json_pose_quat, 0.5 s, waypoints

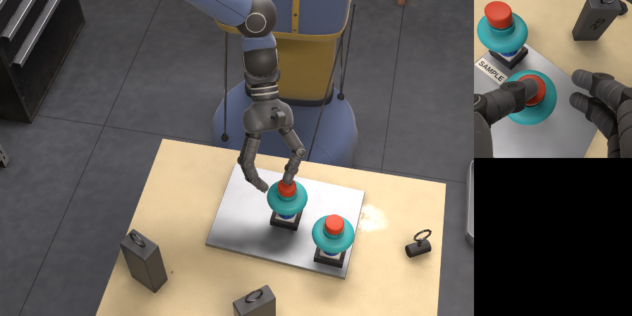R 768 88 169, 64 21 -74, 45 -88 14, 38, tips 0 -29 175, 15 31 178, -15 32 178. Base. Camera 1621 224 1404, -58 -15 -80, -19 98 -5
{"arm": {"position": [0.768, 0.088, 0.169], "rotation": [0.021, -0.900, -0.243, -0.361], "gripper": 0.038, "thumb": [0.000, -0.029, 0.175], "index": [0.015, 0.031, 0.178], "middle": [-0.015, 0.032, 0.178]}, "base": [0.000, 0.000, 0.000]}

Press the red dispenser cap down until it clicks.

{"arm": {"position": [0.769, 0.083, 0.179], "rotation": [0.009, -0.902, -0.248, -0.354], "gripper": 0.059, "thumb": [0.000, -0.049, 0.178], "index": [0.015, 0.040, 0.178], "middle": [-0.015, 0.040, 0.178]}}
